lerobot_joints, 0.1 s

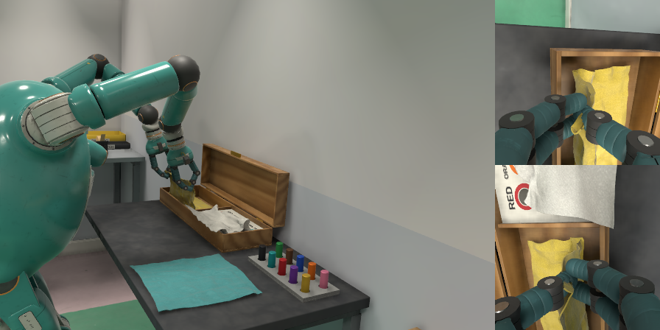R joints 127 31 -110 101 -89 55 95, 477 24 123, 31 1 -95, -95 0 -31, 0, tips 0 -9 144, 12 -2 145, -12 0 146. L joints 125 73 -122 123 -101 50 76, 468 233 123, 31 0 -95, 95 -1 31, 0, tips 0 5 146, 12 0 146, -12 -2 147. Torso joints 461. Base. Camera -86 -1373 508, 48 85 -19, 88 -48 6
{"right_j1.pos": 126.8, "right_j2.pos": 30.8, "right_j3.pos": -110.4, "right_j4.pos": 100.9, "right_j5.pos": -89.1, "right_j6.pos": 55.1, "right_j7.pos": 95.4, "right_grip.pos": 0, "right_thumb_x.pos": 0.0, "right_thumb_y.pos": -8.6, "right_thumb_z.pos": 144.3, "right_index_x.pos": 11.5, "right_index_y.pos": -1.6, "right_index_z.pos": 145.0, "right_middle_x.pos": -11.5, "right_middle_y.pos": 0.2, "right_middle_z.pos": 145.8, "left_j1.pos": 124.7, "left_j2.pos": 73.1, "left_j3.pos": -122.4, "left_j4.pos": 122.7, "left_j5.pos": -101.0, "left_j6.pos": 50.1, "left_j7.pos": 76.0, "left_grip.pos": 0, "left_thumb_x.pos": 0.0, "left_thumb_y.pos": 5.1, "left_thumb_z.pos": 145.8, "left_index_x.pos": 11.5, "left_index_y.pos": -0.3, "left_index_z.pos": 145.9, "left_middle_x.pos": -11.5, "left_middle_y.pos": -2.2, "left_middle_z.pos": 147.3, "t1.pos": 460.6, "forward.pos": 0.0, "left.pos": 0.0, "turn_left.pos": 0.0}

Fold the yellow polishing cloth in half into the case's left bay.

{"right_j1.pos": 126.6, "right_j2.pos": 30.8, "right_j3.pos": -110.4, "right_j4.pos": 100.4, "right_j5.pos": -89.0, "right_j6.pos": 55.2, "right_j7.pos": 94.9, "right_grip.pos": 0, "right_thumb_x.pos": 0.0, "right_thumb_y.pos": 13.0, "right_thumb_z.pos": 132.0, "right_index_x.pos": 11.5, "right_index_y.pos": -17.9, "right_index_z.pos": 135.6, "right_middle_x.pos": -11.5, "right_middle_y.pos": -16.9, "right_middle_z.pos": 136.4, "left_j1.pos": 124.5, "left_j2.pos": 72.8, "left_j3.pos": -122.3, "left_j4.pos": 122.2, "left_j5.pos": -100.6, "left_j6.pos": 50.1, "left_j7.pos": 75.7, "left_grip.pos": 0, "left_thumb_x.pos": 0.0, "left_thumb_y.pos": -21.0, "left_thumb_z.pos": 129.7, "left_index_x.pos": 11.5, "left_index_y.pos": 18.0, "left_index_z.pos": 135.5, "left_middle_x.pos": -11.5, "left_middle_y.pos": 20.0, "left_middle_z.pos": 135.0, "t1.pos": 460.6, "forward.pos": 0.0, "left.pos": 0.0, "turn_left.pos": 0.0}
